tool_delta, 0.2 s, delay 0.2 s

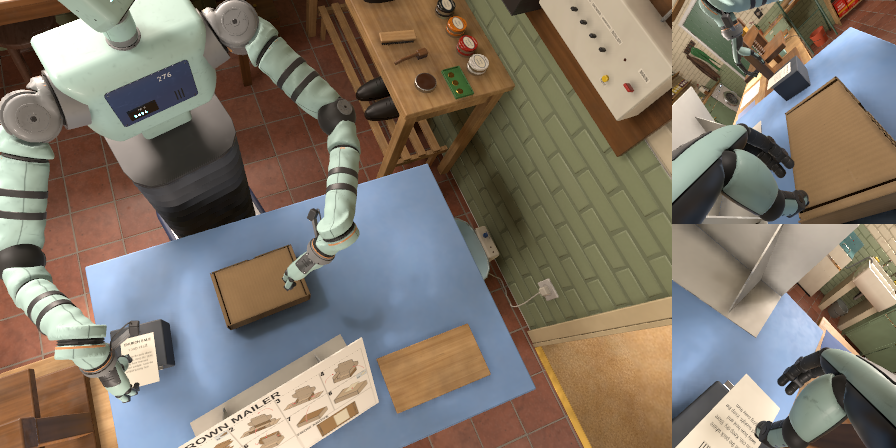R -361 1025 27, -7 97 23, 26 24 -94, 43, tips 13 13 104, 18 69 105, 3 68 105. L -9 1039 252, -3 100 -2, 74 3 67, 26, tips 13 -20 104, 18 -58 105, 3 -59 105. Base. Camera 2031, 8 93 35, 100 -8 0

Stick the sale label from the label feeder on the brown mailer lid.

R501499500500500500506t500495500i500501500m500502501 L500501500499499501500t500500500i500500500m500500500 B500500500
